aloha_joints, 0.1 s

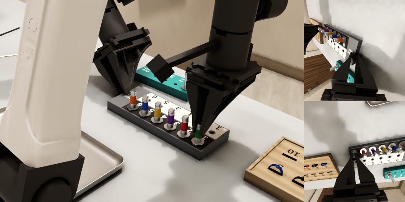R joints -3 17 102 62 90 -3, 349 -318 47, -2 -1 -100, -1 100 -1, 9. L joints 41 45 79 26 58 51, 376 -132 22, -2 -69 -73, -3 73 -69, 15. Camera -74 -570 373, 67 55 -51, 66 -75 6
[0.714, 0.779, 1.376, 0.448, 1.011, 0.892, 0.20, -0.049, 0.295, 1.786, 1.085, 1.577, -0.058, 0.12]

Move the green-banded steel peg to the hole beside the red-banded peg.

[0.714, 0.779, 1.376, 0.448, 1.011, 0.892, 0.18, -0.049, 0.294, 1.764, 1.112, 1.577, -0.058, 0.11]
